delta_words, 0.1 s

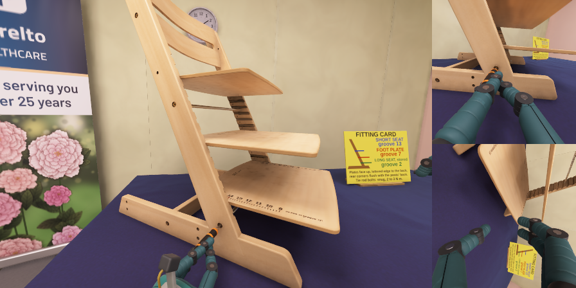R 389 122 292, -25 49 83, -16 -87 47, 46, tips 0 -32 145, 12 31 147, -12 31 146. L -9 271 323, 44 0 90, 90 -1 -44, 0, tips 0 -10 146, 12 -10 156, -12 -37 157. Base. Head 0 9. Camera 361, 0 15 99, 100 0 0

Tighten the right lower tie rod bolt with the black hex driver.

R down 1 away 1t500500500i500500500m500500500 L right 1 down 2 away 4 tipaway 2 tipleft 3t500472477i500477501m500566479 B500500500
